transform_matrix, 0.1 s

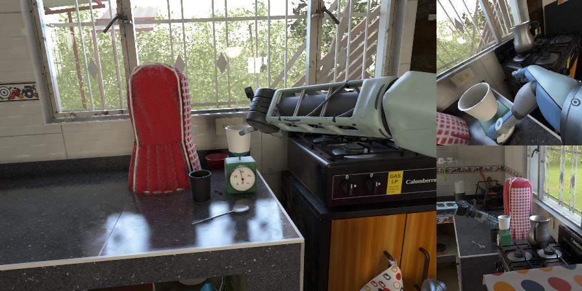R 576 -471 224, 37 -78 -50, -90 -43 -1, 81, tips 12 -22 97, 17 100 99, 3 101 99, -11 102 95, -23 96 80. Camera 755 333 390, -7 -97 -24, -100 8 -5
matrix: 0.208 -0.904 0.374 0.576 -0.455 -0.428 -0.781 -0.471 0.866 -0.007 -0.500 0.224; gripper: 0.081; thumb: 0.012 -0.022 0.097; index: 0.017 0.100 0.099; middle: 0.003 0.101 0.099; ring: -0.011 0.102 0.095; little: -0.023 0.096 0.080

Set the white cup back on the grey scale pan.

matrix: 0.209 -0.905 0.371 0.568 -0.456 -0.426 -0.781 -0.454 0.865 -0.006 -0.502 0.235; index: 0.018 0.103 0.096; middle: 0.004 0.101 0.099; little: -0.024 0.098 0.078
